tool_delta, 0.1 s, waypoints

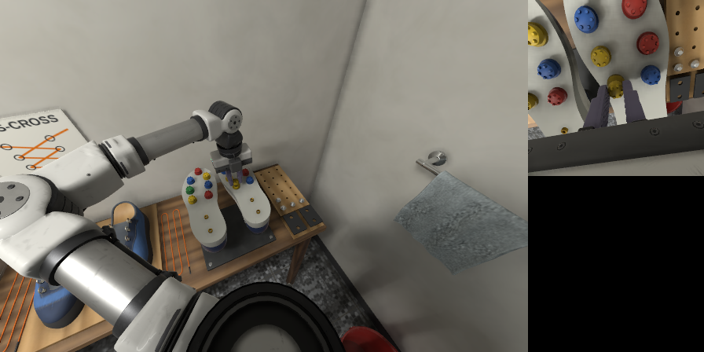R -94 454 422, 0 100 0, 91 0 42, 20. Base. Camera 640, 0 72 70, 100 0 0

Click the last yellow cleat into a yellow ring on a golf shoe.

R500500506500501499480 B500500500
